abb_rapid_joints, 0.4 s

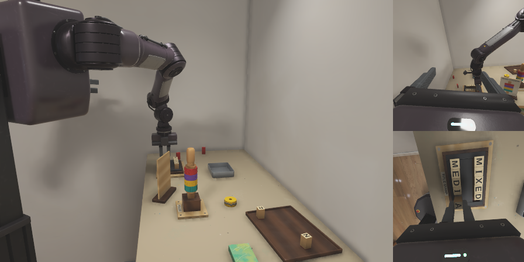R joints 87 2 -128 56 -56 17 -65, 566 -56 70, 0 -1 -100, 58 -81 0, 19. L joints -20 31 36 133 -57 12 -142, 451 219 398, 70 -71 -7, -70 -67 -24, 110. Torso joints 826. Base. Camera -397 -720 475, 86 45 -23, 46 -89 0
T_ROB_R: MoveAbsJ [87.1,1.6,-127.9,55.9,-55.9,17.3,-64.9], vmax, fine, tool0;
T_ROB_R: g_MoveTo 18.8;
T_ROB_L: MoveAbsJ [-20.5,30.6,36.1,133.4,-57.1,12.1,-142.1], vmax, fine, tool0;
T_ROB_L: g_MoveTo 110.0;
Set_torso [825.9];
Set_base [0.0,0.0,0.0];

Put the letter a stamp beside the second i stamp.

T_ROB_R: MoveAbsJ [86.5,1.1,-128.0,54.5,-55.7,18.2,-65.5], vmax, fine, tool0;
T_ROB_R: g_MoveTo 0.0;
Set_base [0.0,0.2,0.0];
